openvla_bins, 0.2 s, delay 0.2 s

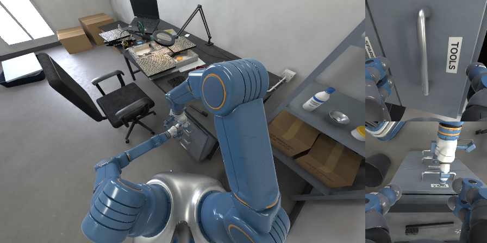R -17 1 711, 6 48 87, -63 -66 41, 65, tips 0 -45 116, 15 43 117, -15 43 118. L -13 51 939, 75 -37 55, 19 -68 -71, 100, tips 0 65 114, 15 -58 117, -15 -58 117. Camera 901, 0 -56 -83

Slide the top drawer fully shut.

128 128 128 128 128 128 146 128 128 128 128 128 128 128 128 128 114 134 116 128 128 128 215 128 127 128 128 128 128 128 128 128
